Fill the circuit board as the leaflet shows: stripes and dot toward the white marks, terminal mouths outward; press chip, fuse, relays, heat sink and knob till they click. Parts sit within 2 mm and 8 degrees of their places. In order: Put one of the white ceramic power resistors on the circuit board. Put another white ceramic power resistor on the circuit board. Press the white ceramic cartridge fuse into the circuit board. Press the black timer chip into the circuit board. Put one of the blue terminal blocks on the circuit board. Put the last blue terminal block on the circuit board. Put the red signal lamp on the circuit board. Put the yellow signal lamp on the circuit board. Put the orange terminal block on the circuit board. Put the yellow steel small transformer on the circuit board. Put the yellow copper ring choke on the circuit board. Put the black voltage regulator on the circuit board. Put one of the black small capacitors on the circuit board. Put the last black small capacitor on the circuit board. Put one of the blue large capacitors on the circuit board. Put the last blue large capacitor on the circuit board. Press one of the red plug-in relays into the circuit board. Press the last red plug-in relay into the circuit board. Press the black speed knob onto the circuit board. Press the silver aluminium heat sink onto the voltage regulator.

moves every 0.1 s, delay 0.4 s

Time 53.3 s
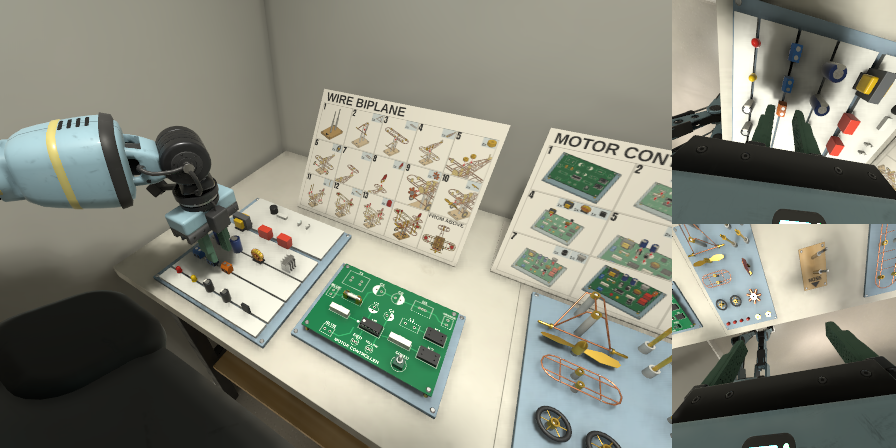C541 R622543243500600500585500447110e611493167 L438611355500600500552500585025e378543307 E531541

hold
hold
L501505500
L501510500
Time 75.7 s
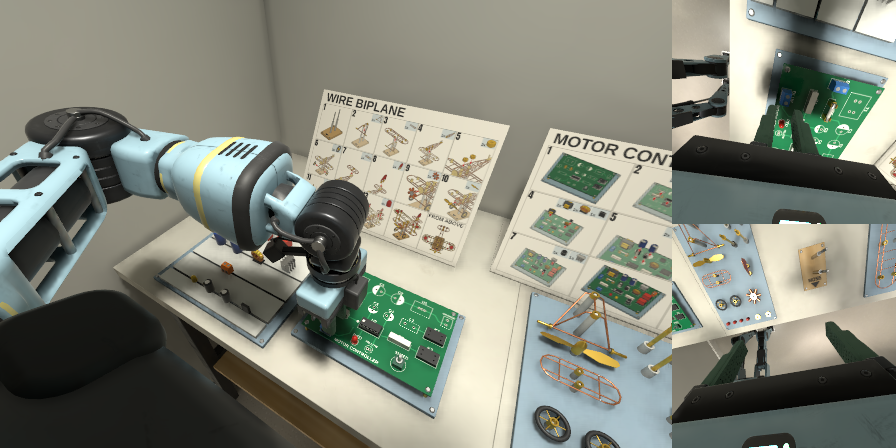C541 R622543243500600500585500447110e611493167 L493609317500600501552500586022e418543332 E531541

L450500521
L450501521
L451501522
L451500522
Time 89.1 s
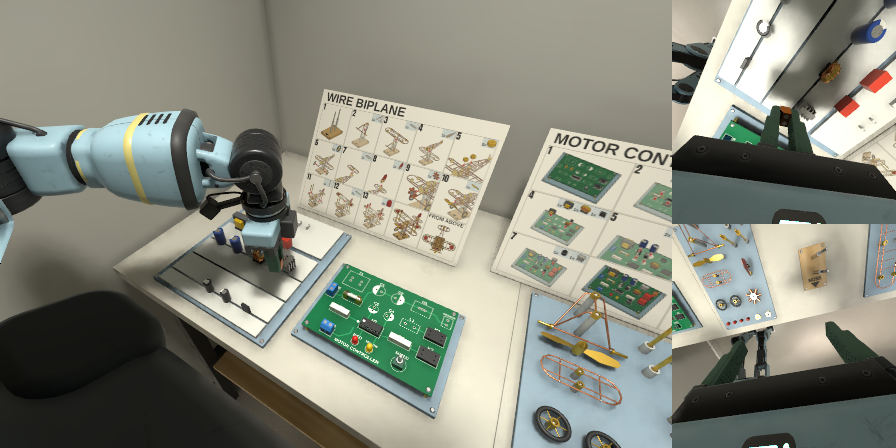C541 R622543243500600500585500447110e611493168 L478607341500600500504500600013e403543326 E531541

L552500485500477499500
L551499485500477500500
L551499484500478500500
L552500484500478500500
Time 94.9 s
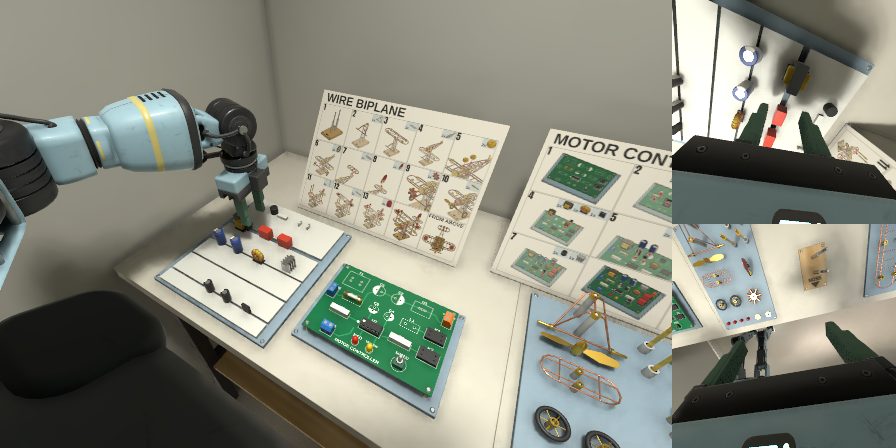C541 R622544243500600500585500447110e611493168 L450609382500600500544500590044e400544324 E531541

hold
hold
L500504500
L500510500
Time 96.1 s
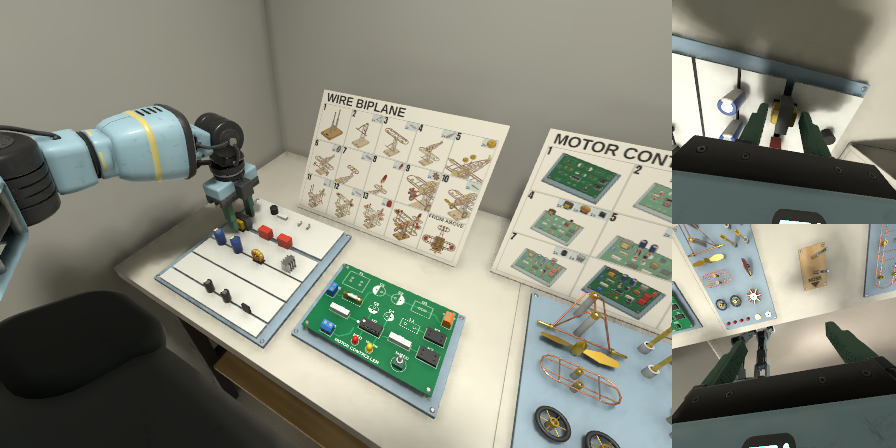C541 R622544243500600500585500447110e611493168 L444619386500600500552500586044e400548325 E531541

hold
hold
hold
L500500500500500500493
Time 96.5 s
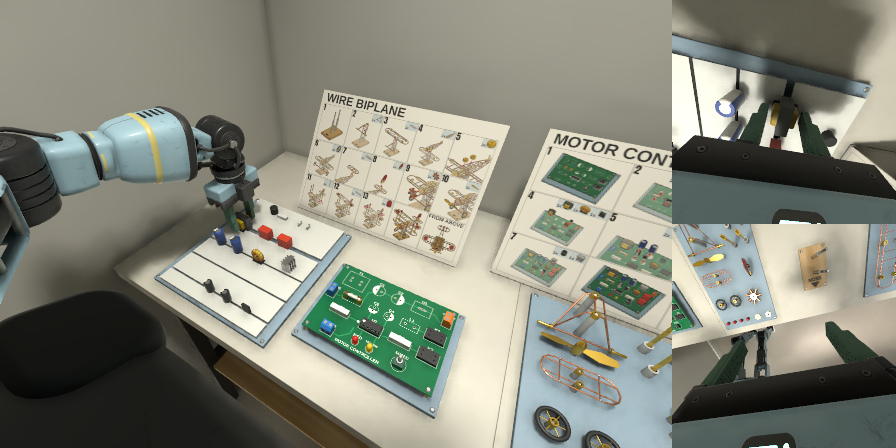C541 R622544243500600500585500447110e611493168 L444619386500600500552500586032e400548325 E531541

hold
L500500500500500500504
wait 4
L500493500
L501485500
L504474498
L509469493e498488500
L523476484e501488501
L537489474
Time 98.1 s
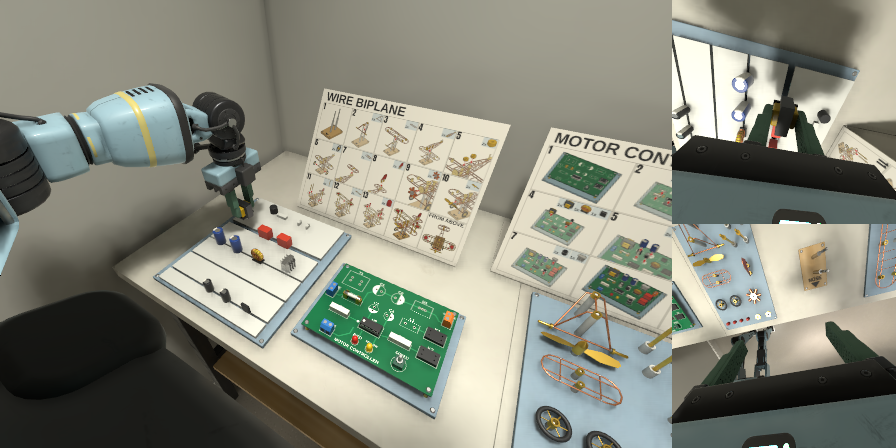C541 R622543243500600500585500447110e611493167 L451607381500600500552500586031e400543325 E531541

L544500471e521497509
L544499471e526496510
L545499470e529497510
L544500470
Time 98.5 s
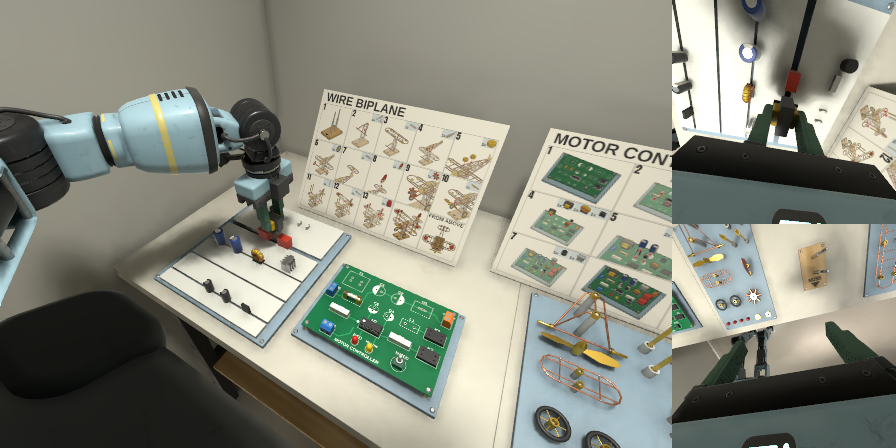C541 R622543243500600500585500447110e611493168 L471607368500600500552500586031e407543328 E531541

L543502471
L541502473
L535506476
L527508482
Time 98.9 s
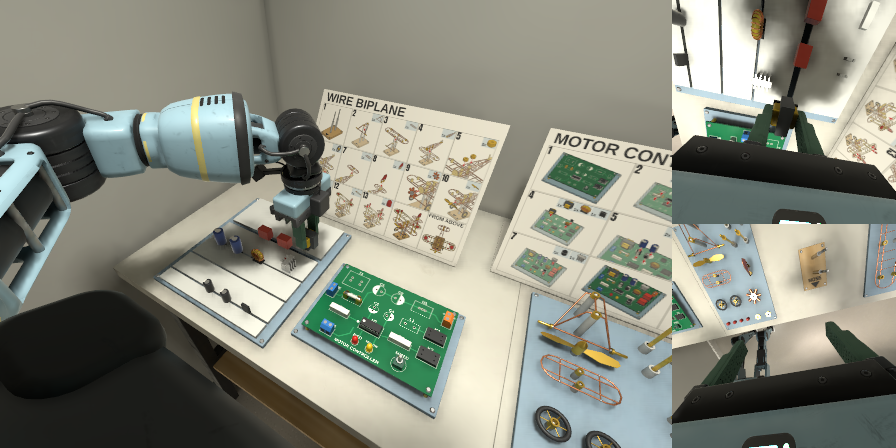C541 R622543243500600500585500447110e611493168 L490606355500600500552500586031e419542332 E531541

L516510489
L507511495
L502507499
hold
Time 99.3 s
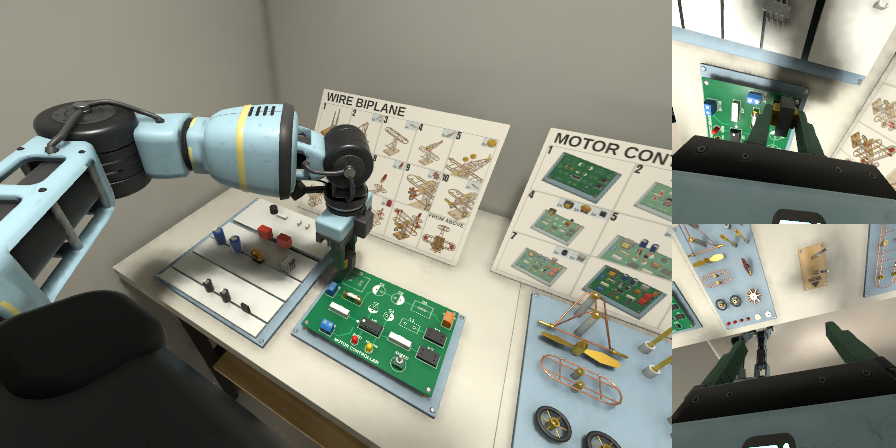C541 R622543243500600500585500447110e611493167 L506608344500600500552500586031e431543334 E531541

hold
hold
L499503500
L499506500
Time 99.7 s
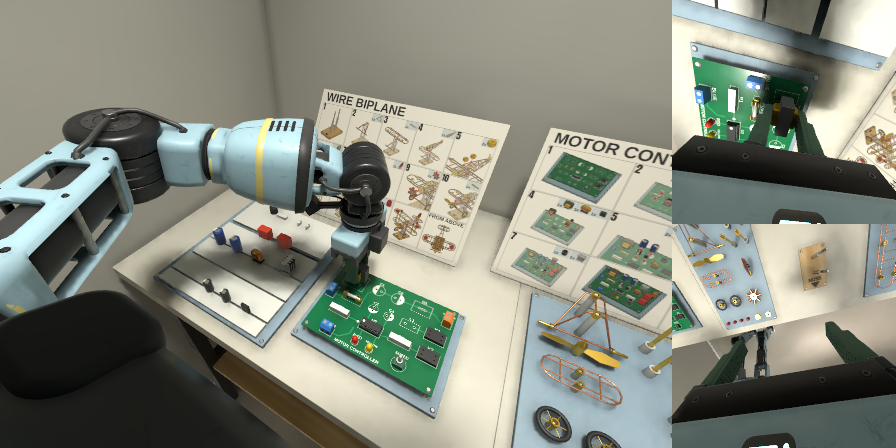C541 R622543243500600500585500447110e611493167 L509612342500600500552500586031e433545334 E531541

L500507500
L500505501
L500504501
L500504500
L500503500
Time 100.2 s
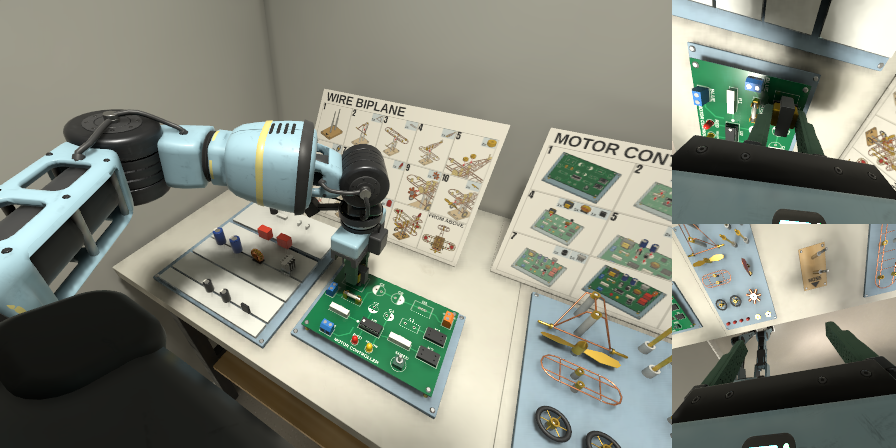C541 R622543243500600500585500447110e611493167 L509614342500600500552500586031e433546334 E531541

hold
hold
L500501500500500500510
L500501500500500500507
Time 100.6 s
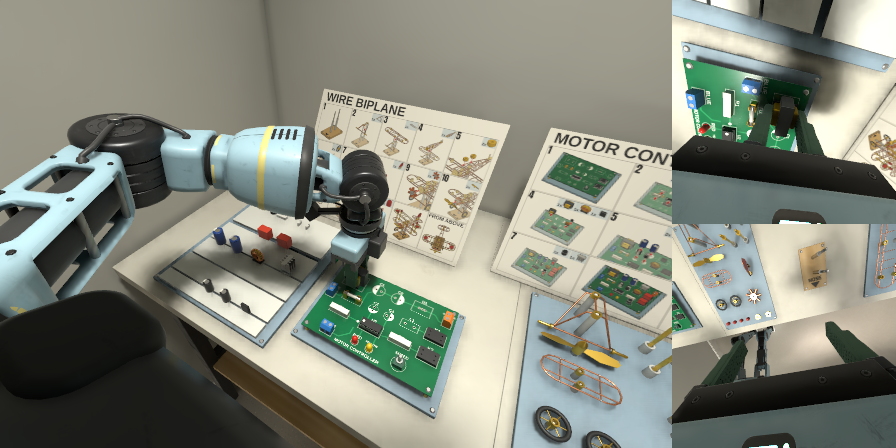C541 R622543243500600500585500447110e611493167 L509616342500600500552500586031e434547334 E531541

hold
hold
L500496500
L500488500e500491500
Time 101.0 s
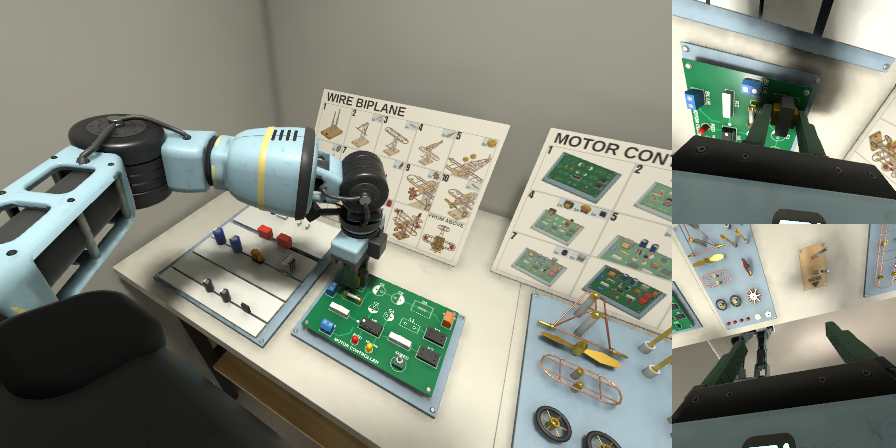C541 R622543243500600500585500447110e611493167 L509616342500600500552500586038e434547334 E531541

L494480502
L483474505
L469478509500500500485
L456487513
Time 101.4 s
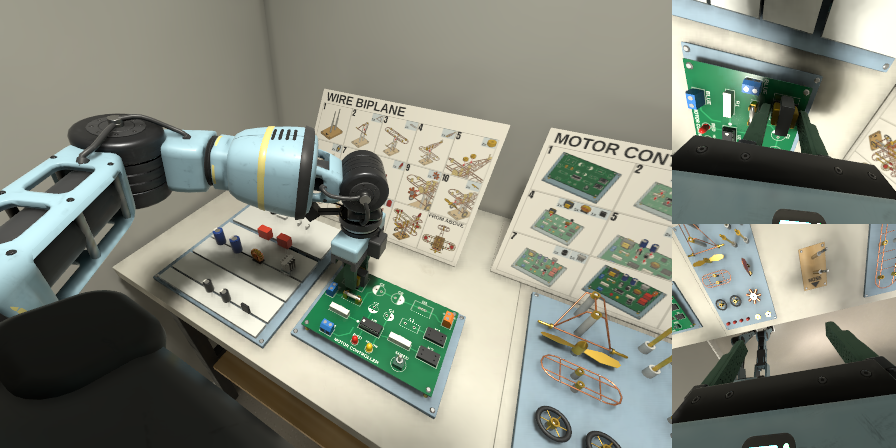C541 R622543243500600500585500447110e611493167 L509614342500600500552500586038e434545334 E531541

L448496516
L446499517
L447500517e458499484
L447501517e460497482
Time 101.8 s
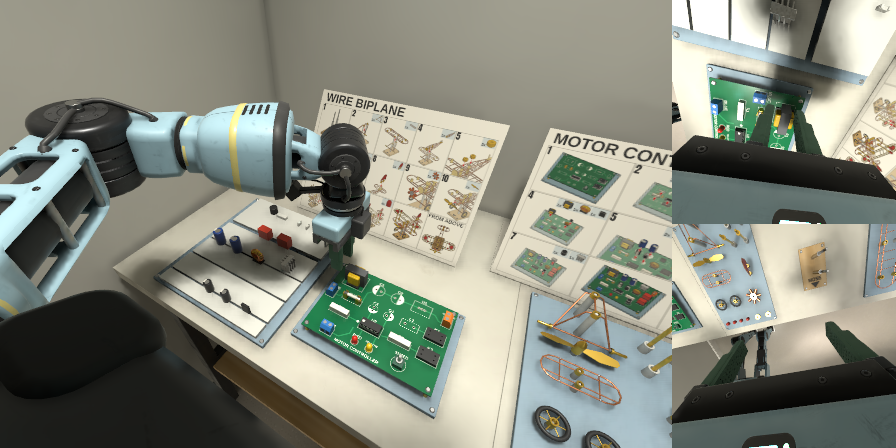C541 R622543243500600500585500447110e611493168 L497605346500600500552499586023e421542333 E531541

L451503515
L457507513
L468508511
L479510507
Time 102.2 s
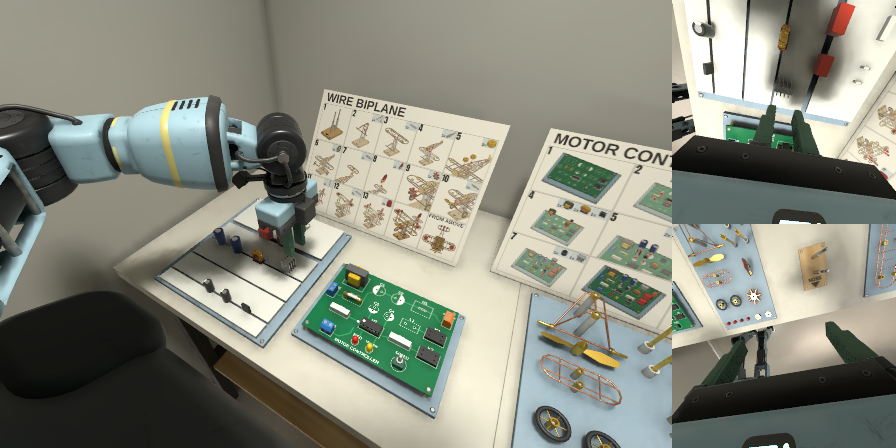C541 R622543243500600500585500447110e611493168 L474605354501600500552499586023e402542326 E531541

L489509504
hold
L499501500
hold
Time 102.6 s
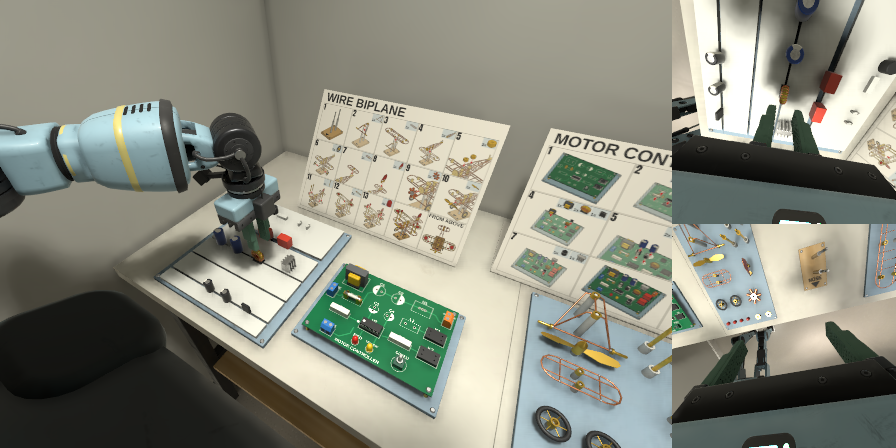C541 R622543243500600500585500447110e611493168 L459608358501600500552500586023e393543320 E531541

hold
L500504500
L500509501
L500516501
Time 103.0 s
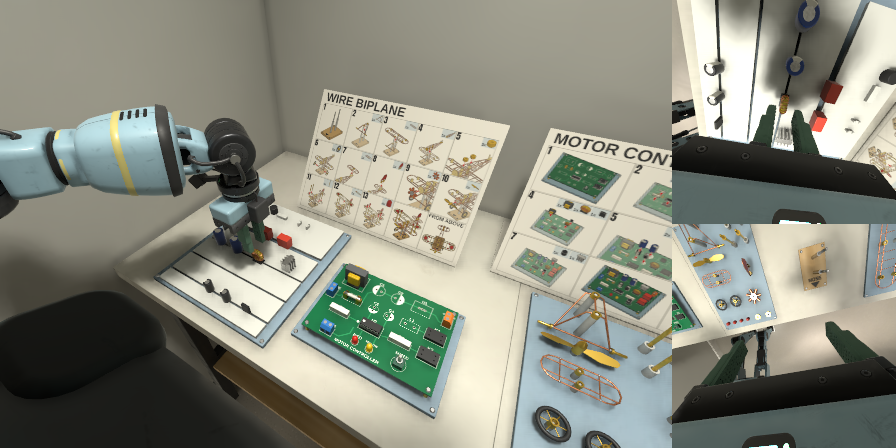C541 R622543243500600500585500447110e611493168 L458610358500600500552500586023e392544320 E531541

L500519500
L500516500
L500510500
hold
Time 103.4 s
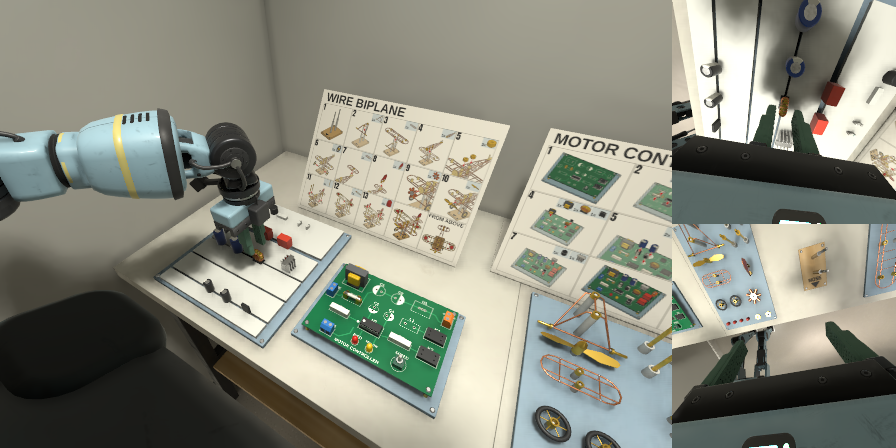C541 R622543243500600500585500447110e611493168 L458613358500600500552500586023e392545320 E531541

L500501500
L500500500500500500484
hold
hold
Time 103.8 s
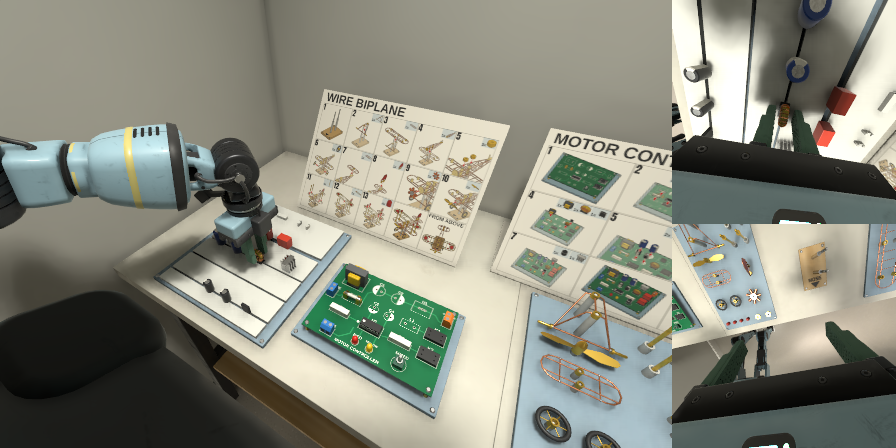C541 R622543243500600500585500447110e611493168 L458618358500600500552500586023e393546320 E531541

hold
hold
L500500500500500500497
hold
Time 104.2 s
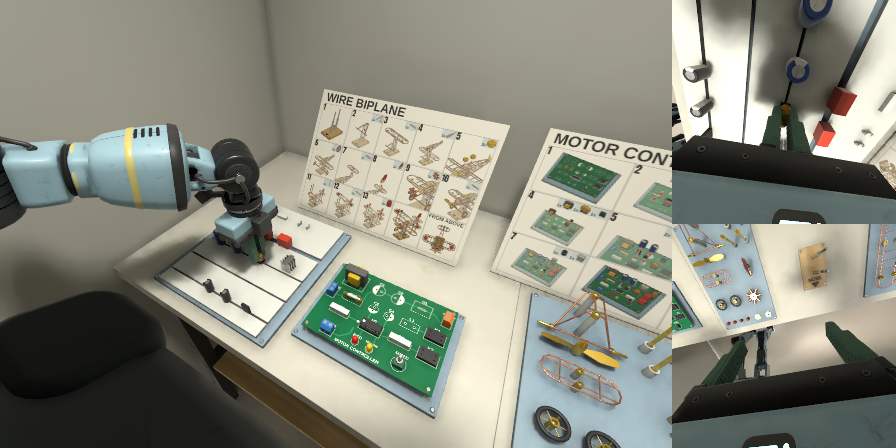C541 R622543243500600500585500447110e611493168 L458618358500600500552500586009e393546320 E531541

hold
L500492500
L502484499
L508474495
L517470490
L531476483e516490510
L543487477
L548495475
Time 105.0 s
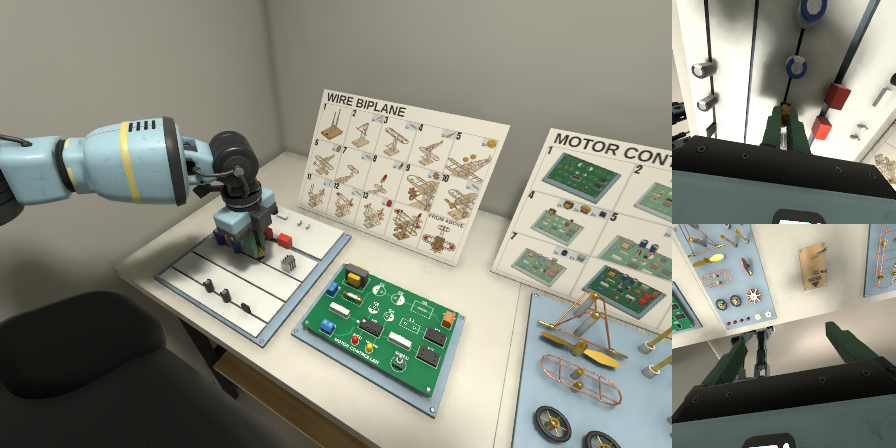C541 R622543243500600500585500447110e611493168 L460612358500600500552500586009e393545320 E531541

L548500473
L548500474e540497517
L548500474
L548500473
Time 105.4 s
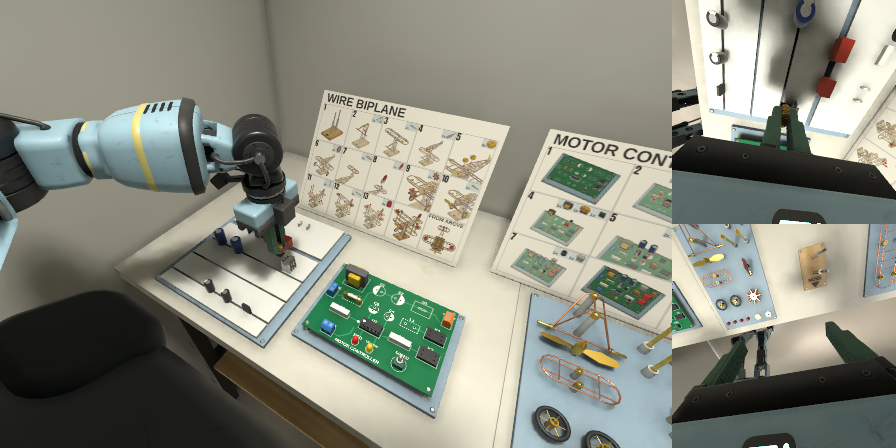C541 R622544243500600500585500447110e611493168 L476605349500600500552500586009e403542326 E531541

L549499473
L548500474
L548500474e550498504
L547502474e551498501
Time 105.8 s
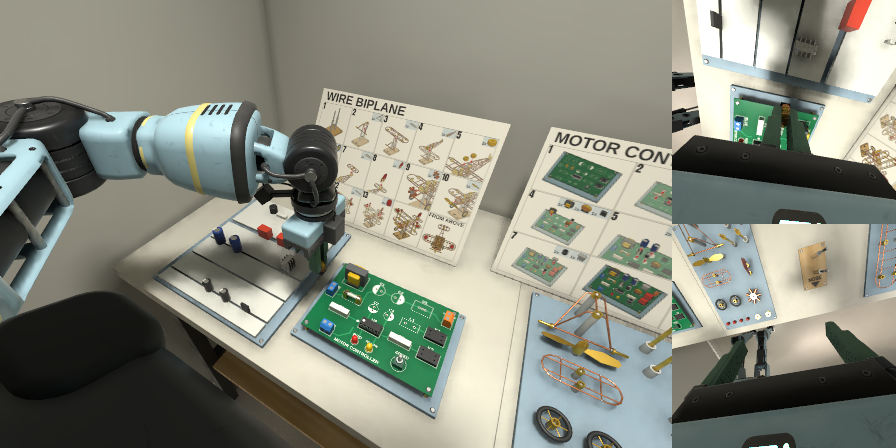C541 R622543243500600500585500447110e611493167 L497604337500600500552500586009e420541332 E531541

L545504475
L537510479
L530510485
L517513491
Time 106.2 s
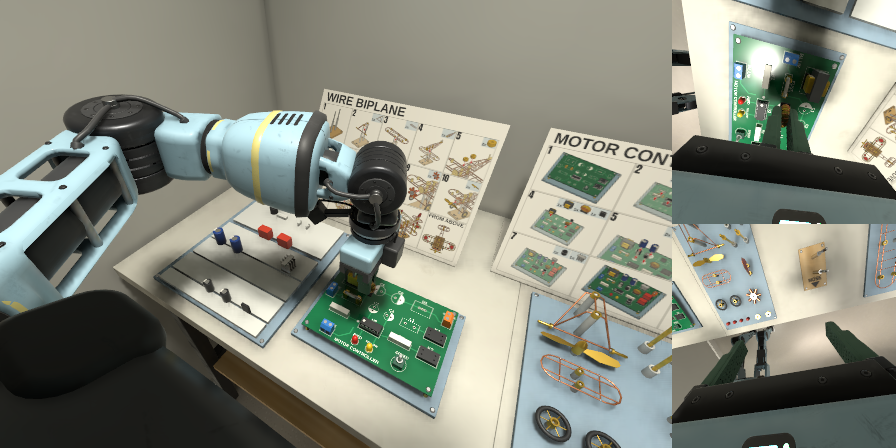C541 R623543243500600500585500447110e611493168 L518605326500600500552500586009e442541335 E531541

L507512496
L502507499
L500503500
hold
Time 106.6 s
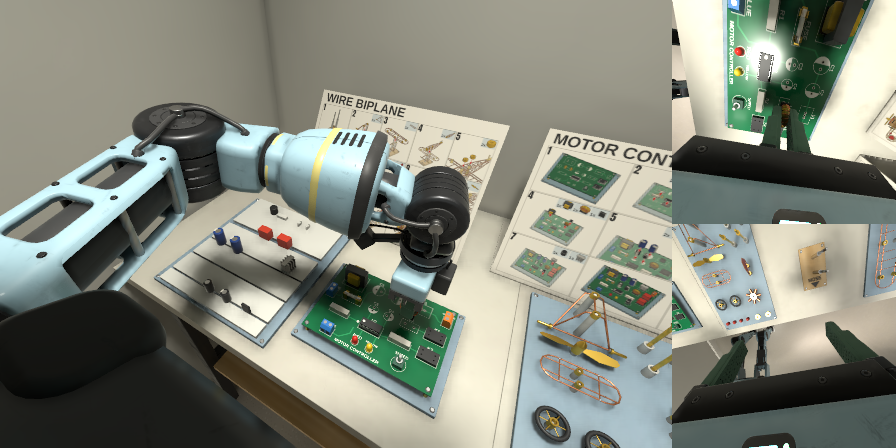C541 R622544243500600500585500447110e611493168 L531610319500600500552500586009e455544333 E531541

hold
L500502500
L500505500
L500507500
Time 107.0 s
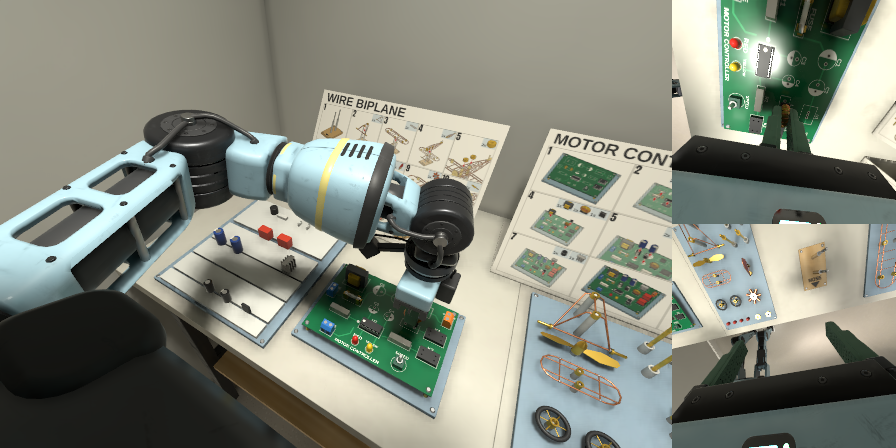C541 R622544243500600500585500447110e611493168 L531612318500600500552500586009e456545333 E531541

L500506500
L500505500
L500505500
hold
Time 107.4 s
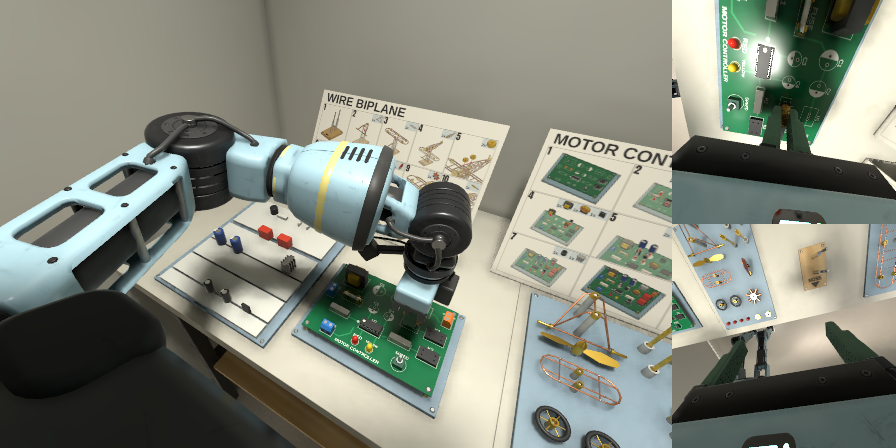C541 R622544243500600500585500447110e611493168 L531614318500600500552500586009e456546333 E531541

hold
L500501500500500501508
hold
hold
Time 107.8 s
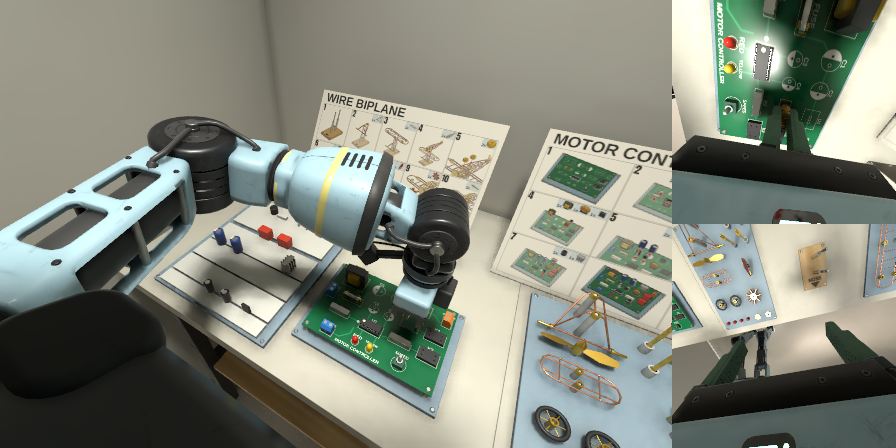C541 R622544243500600500585500447110e611493168 L531616318500600500552500586009e456547333 E531541

hold
L500499500
L500493500
L499486500
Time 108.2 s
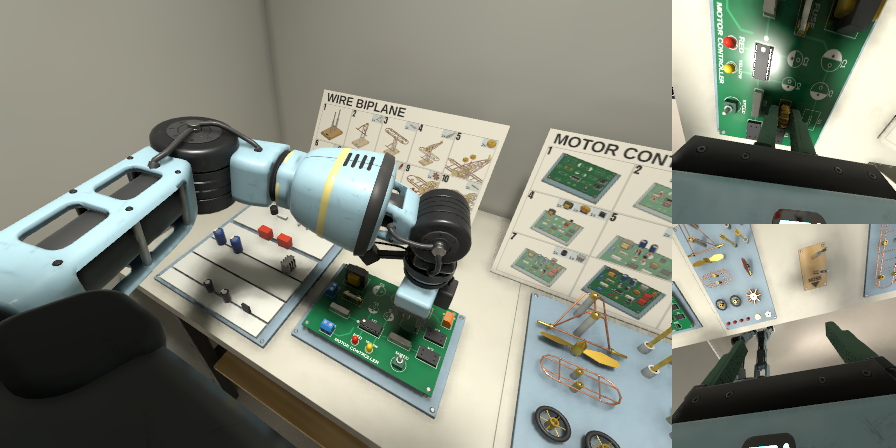C541 R622544243500600500585500447110e611493168 L531616318500600500552500586017e457547333 E531541

L493478501
L484474502
L467482504
L453494506e452493504
L445500507e445496501
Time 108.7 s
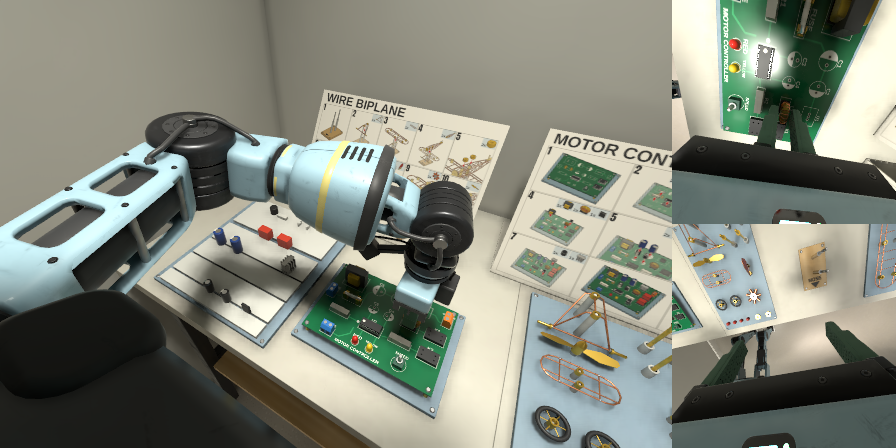C541 R622544243500600500585500447110e611493168 L530610318500600500552500586017e455544333 E531541

L445500507e444499497
L446500506e443500493
L446501506e443501489
L445501507e443501484
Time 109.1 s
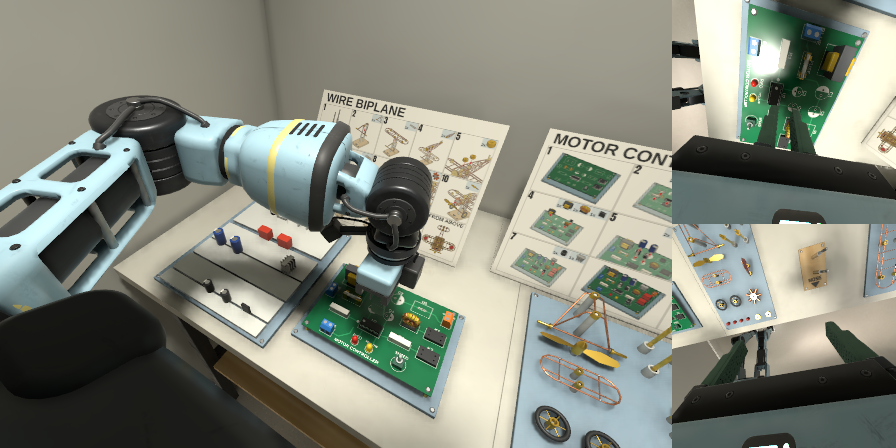C541 R622544243500600500585500447110e611493168 L512606321500600500552500586017e436541334 E531541

L445501507e443502479
L446501507e446502475
L448504506e450504472
L455509505
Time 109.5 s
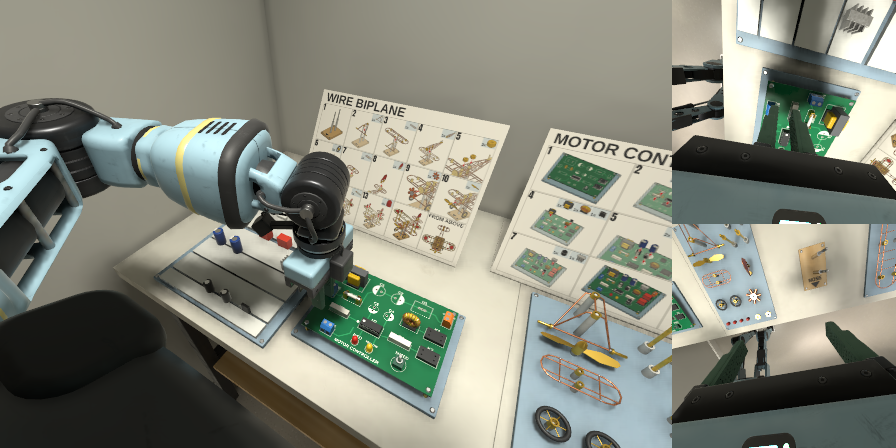C541 R622543243500600500585500447110e611493167 L488605323500600500552500586017e411541330 E531541

L463513504
L475517503
L487515502500500500500
L495509502
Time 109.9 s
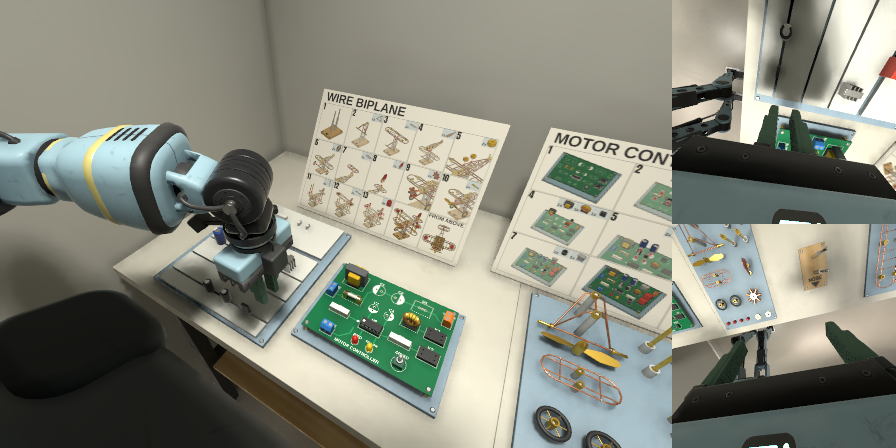C541 R622543243500600500585500447110e611493168 L466607326500600500552500586017e390543318 E531541

hold
L500500500
hold
L500501500
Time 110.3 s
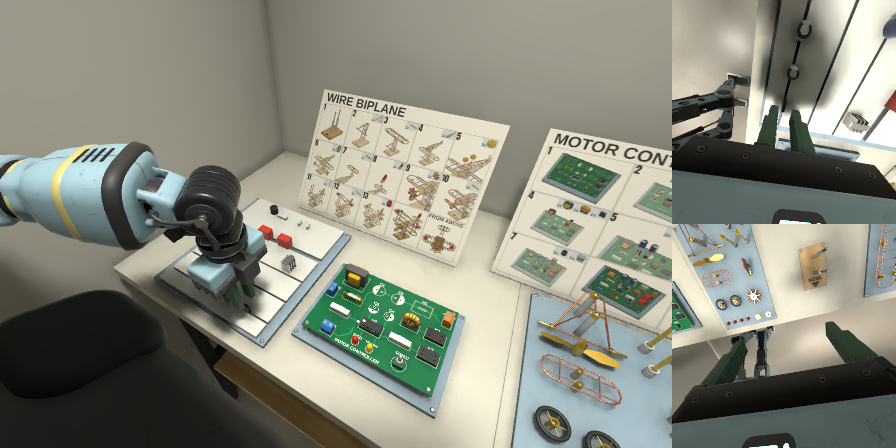C541 R622543243500600500585500447110e611493168 L459613327500600500552500586017e384545313 E531541

L500504500
L500508500
L500512500
L500514500
L500511500
L501506500
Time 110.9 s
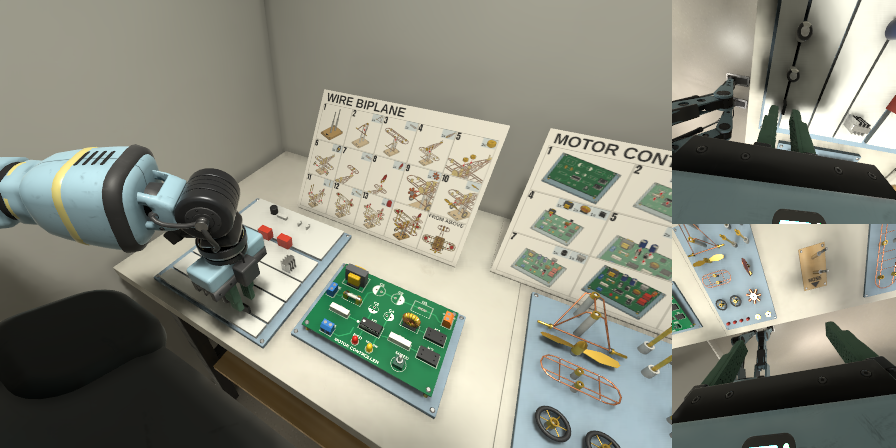C541 R622543243500600500585500447110e611493168 L459614327500600500552500586017e384546313 E531541

L501502500
hold
L500500500500500500483
hold
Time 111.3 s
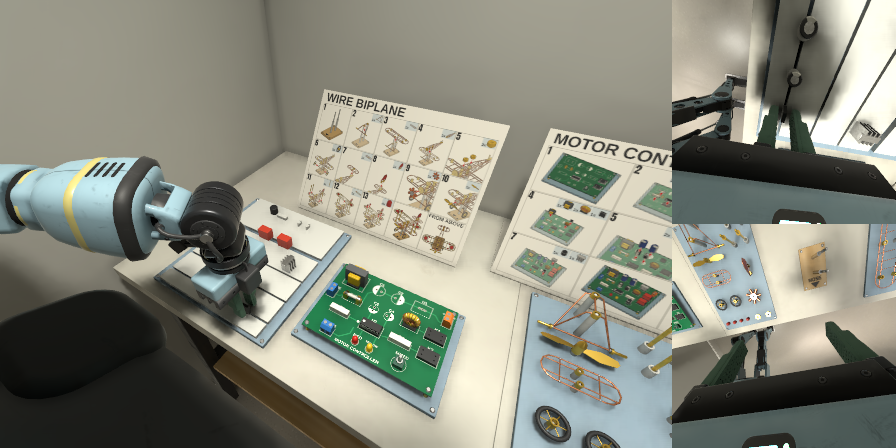C541 R622543243500600500585500447110e611493168 L459619327500600500552500586017e385547314 E531541

hold
hold
hold
hold
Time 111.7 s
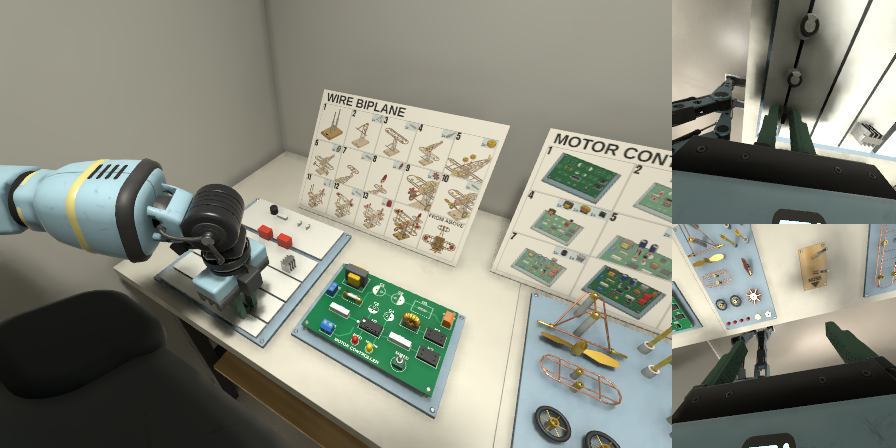C541 R622543243500600500585500447110e611493168 L459620327500600500552500586005e385547314 E531541

L501490500
L504479500
L517471500
L532470499e526489521
L545478499e541489529
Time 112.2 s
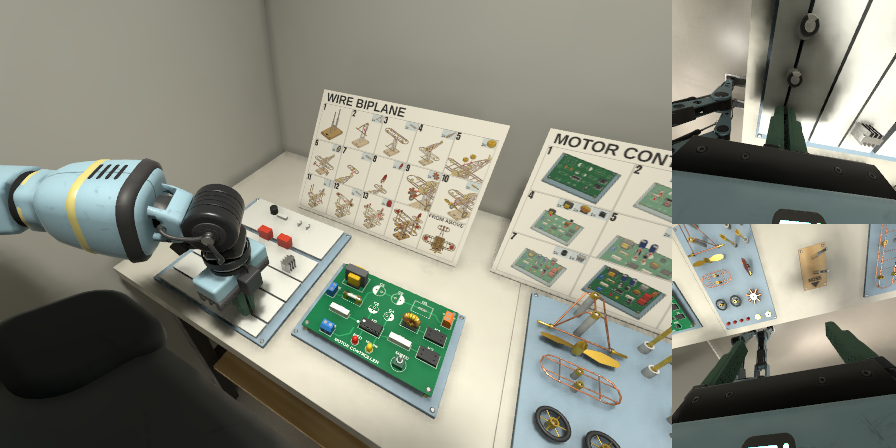C541 R622543243500600500585500447110e611493168 L459618327500600500552500586004e385546314 E531541

L552488500e548492530
L555495500e554495528
L555499499
L555500499
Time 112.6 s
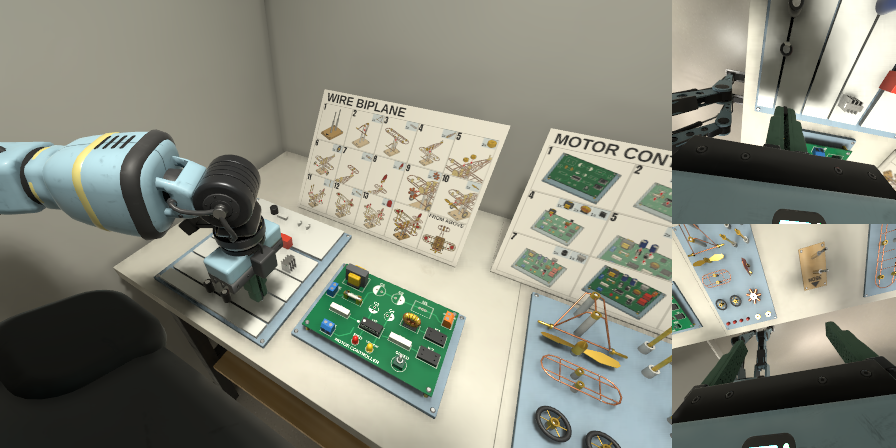C541 R622543243500600500585500447110e611493168 L471606327500600500552500586004e395542322 E531541

L556499500
L556500499
L556500499
L556500499e553498501
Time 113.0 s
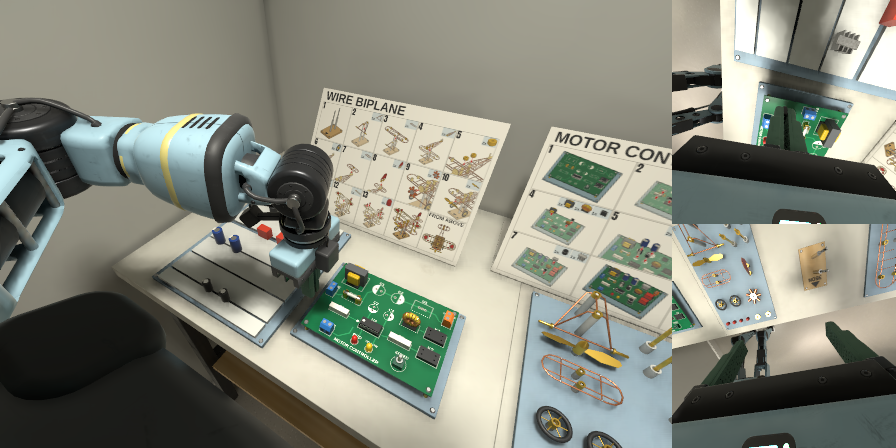C541 R622542243500600500585500447110e611493167 L495605326499600500552500586004e419540332 E531541

L554500499
L552500500
L546503500
L528511500
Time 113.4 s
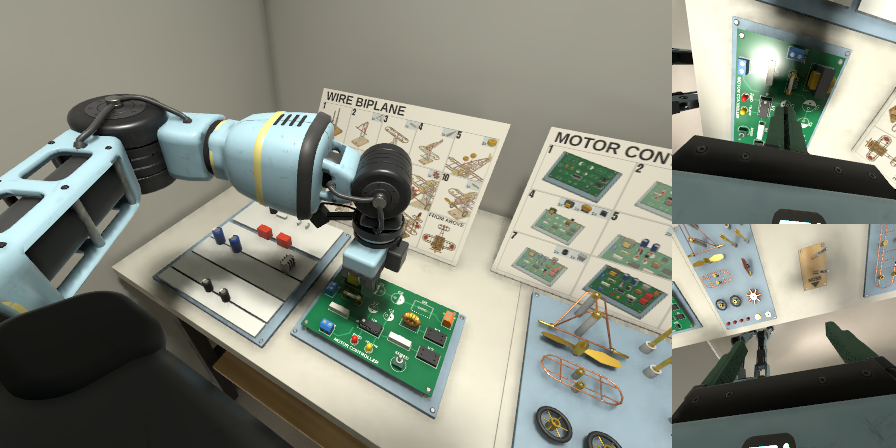C541 R622543243500600500585500447110e611493167 L519605326499600500551501586004e443541334 E531541

L509520500
L500520501
L499512502
L499505501
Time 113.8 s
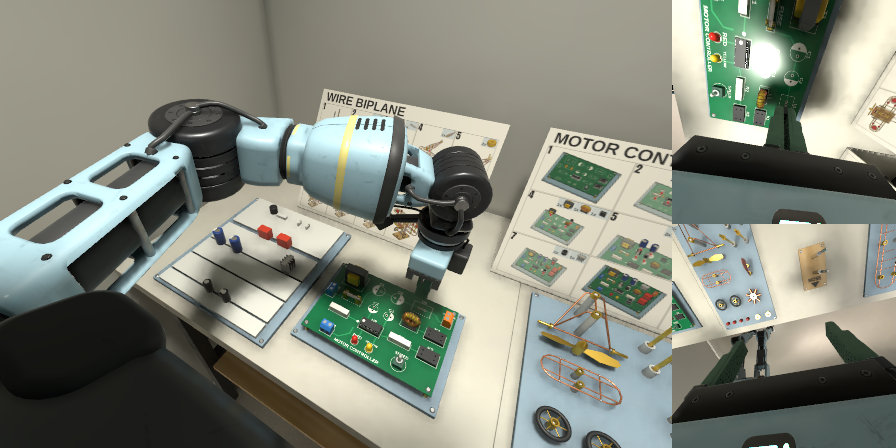C541 R622543243500600500585500447110e611493168 L538607326499600500552500586004e462543332 E531541

L500502500
hold
hold
L500503500
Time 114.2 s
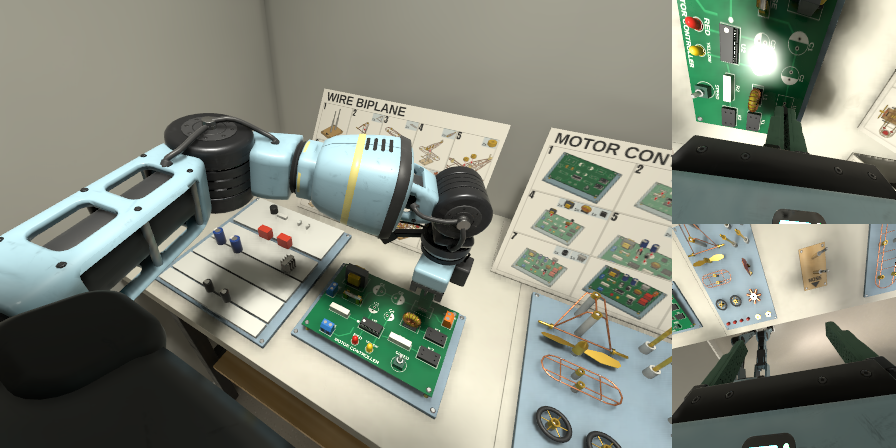C541 R622543243500600500585500447110e611493167 L538613326500600500552500586004e462546331 E531541

L500506500
L500506500
L500505500
L500505500
L500505500
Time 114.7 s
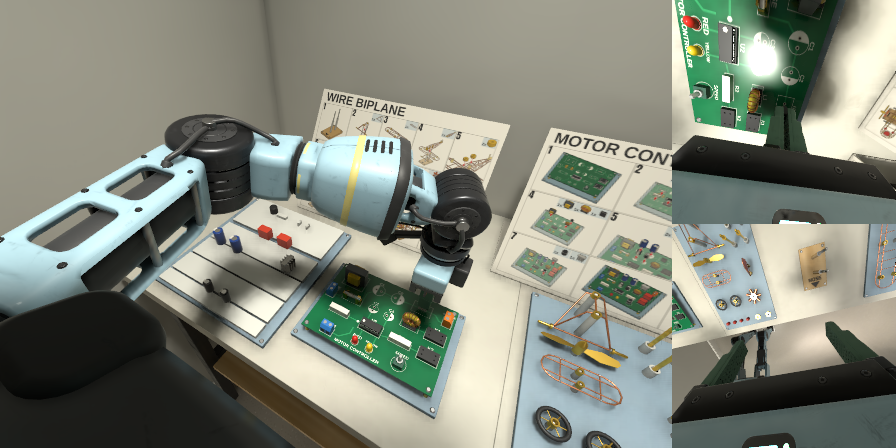C541 R622543243500600500585500447110e611493167 L538614326500600500552500586004e462547331 E531541

L500503500
hold
hold
L500501500500500500510
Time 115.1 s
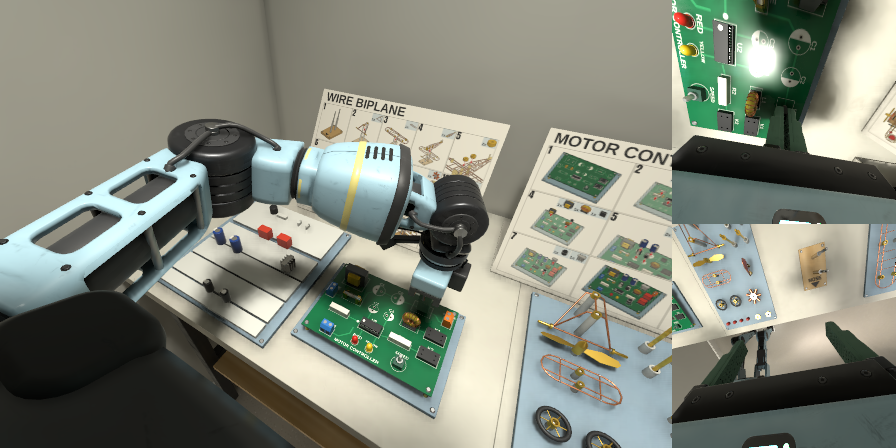C541 R622543243500600500585500447110e611493167 L538616326500600500552500586004e463548331 E531541

L500501500500500500507
hold
hold
L500497500
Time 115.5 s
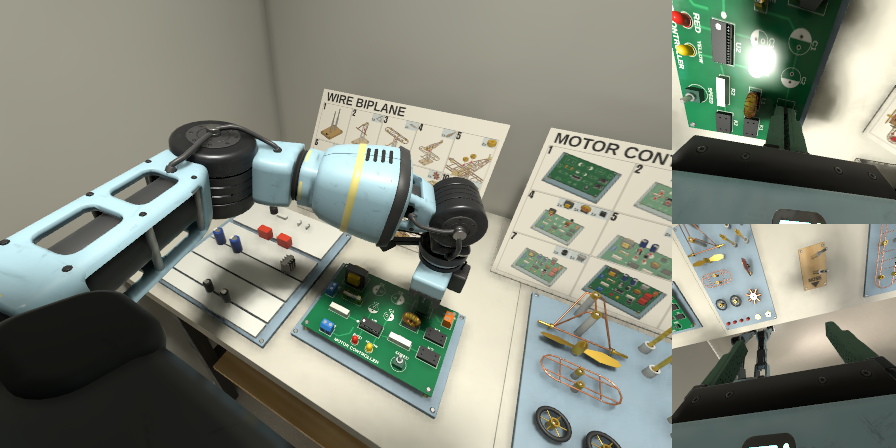C541 R622543243500600500585500447110e611493167 L538617326500600500552500586012e463548331 E531541

L500491500
L499480500500501500500
L497469500
L485471501500507500517
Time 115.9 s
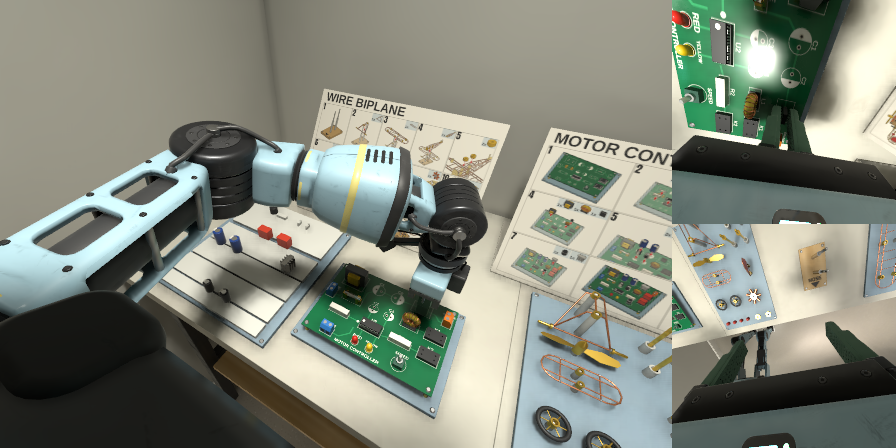C541 R622543243500600500585500447110e611493167 L538617326500600500552500586011e462548331 E531541

L465486502500518500500e466489507
L451497504500525500500e453494507
L446500505500526500500e447497505
L446501505500526501500
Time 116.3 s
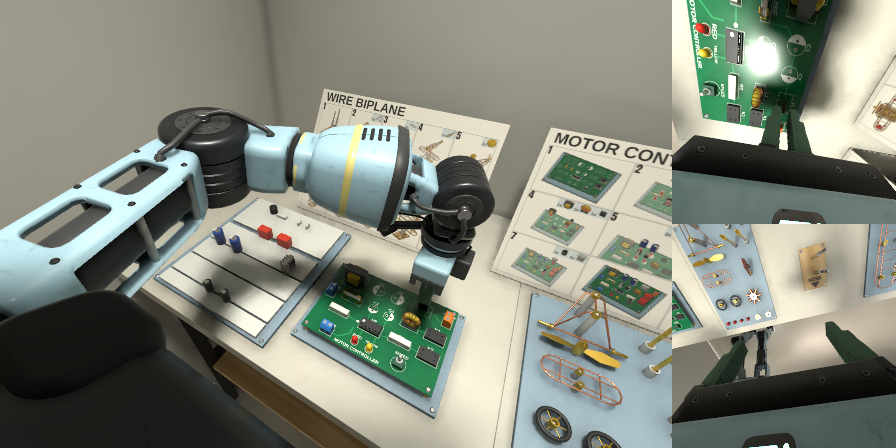C541 R622543243500600500585500447110e611493168 L535606326500600500556500583020e459542332 E531541

L447501504499526501500
L448499504499527500500
L447500504500527500500
L447501504500526501500
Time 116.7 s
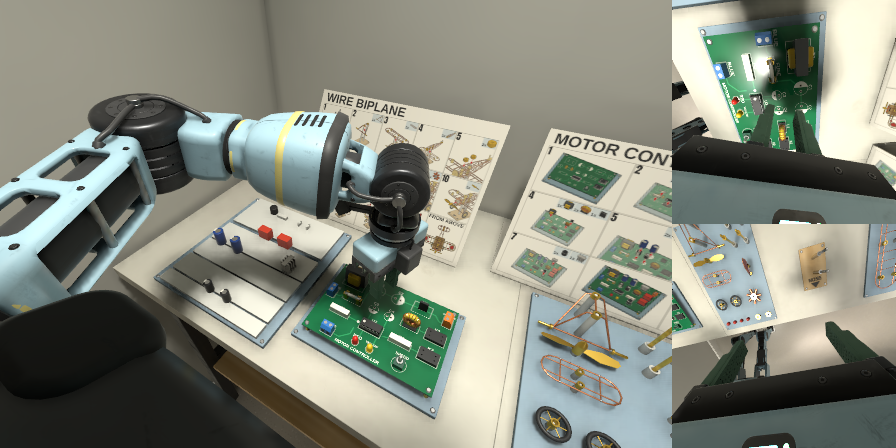C541 R622543243500600500585500447110e611493167 L516605328501600501580499560028e443541334 E531541

L447501504500526501500e449498482
L447500504500527501500
L447500504500527501500
L447502503500527501500
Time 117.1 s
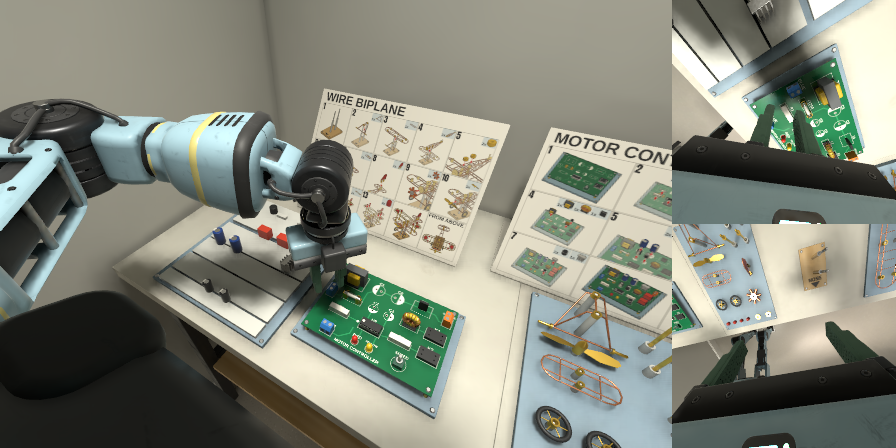C541 R622543243500600500585500447110e611493167 L491605330501600500598499520028e414542330 E531541

L448502504500526500500
L453504504500524500500
L460509503500520501500
L471512502500515501500
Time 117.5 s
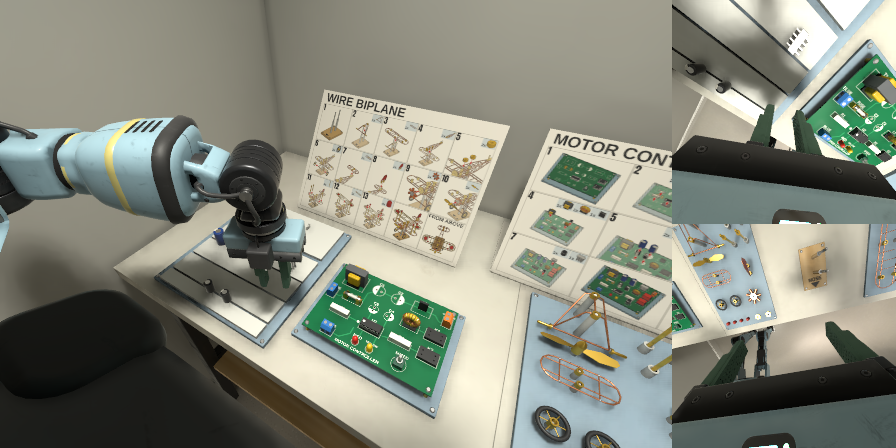C541 R622544243500600500585500447110e611493168 L468606332500600500598500480028e392543319 E531541

L482514502500509501500
L491511501500505500500
L497506500
hold
